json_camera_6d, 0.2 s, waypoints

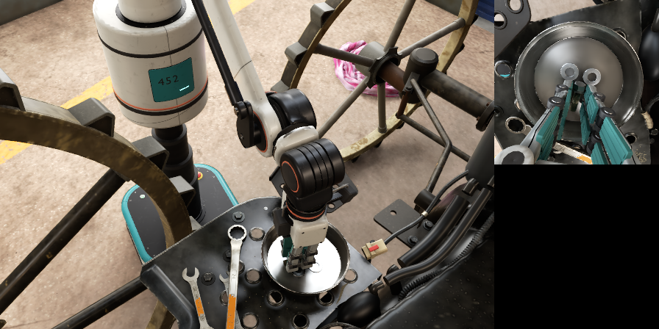R 92 166 889, 0 64 77, 24 75 -62, 20. Camera 816, 0 -64 -77
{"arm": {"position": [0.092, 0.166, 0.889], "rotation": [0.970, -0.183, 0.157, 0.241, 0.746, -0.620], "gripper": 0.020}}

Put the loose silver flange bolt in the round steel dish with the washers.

{"arm": {"position": [0.092, 0.168, 0.890], "rotation": [0.970, -0.183, 0.157, 0.241, 0.747, -0.620], "gripper": 0.000}}
